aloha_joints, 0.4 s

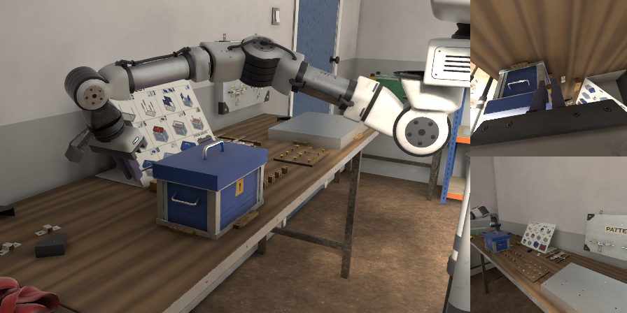R joints -7 111 -114 61 106 -107 151, 772 264 137, 0 -50 -86, 100 0 1, 11. Torso joints 575. Base. Camera 166 966 445, 44 -85 -28, -89 -46 2
[-0.127, 1.940, -1.994, 1.073, 1.847, -1.869, 2.635, 0.10, 0.575, 0.000, 0.000, 0.000]

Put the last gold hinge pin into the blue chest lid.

[-0.118, 1.936, -1.993, 1.085, 1.844, -1.862, 2.638, 0.00, 0.575, 0.000, 0.000, 0.000]
